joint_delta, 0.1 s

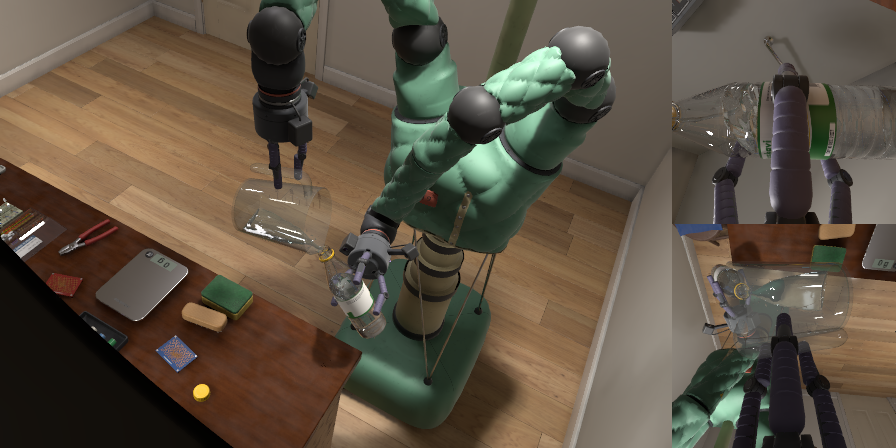R joints -4 20 8 87 -17 67 -25, 546 -200 398, 0 7 -100, 60 -80 -6, 32. L joints -30 55 65 64 -138 101 67, 541 -36 162, 97 24 8, 5 11 -99, 82. Torso joints 273. Camera 1156 185 1034, -63 -29 -72, -49 87 8

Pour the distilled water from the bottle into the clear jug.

R492500500500490503511468 L500499500501500500500491
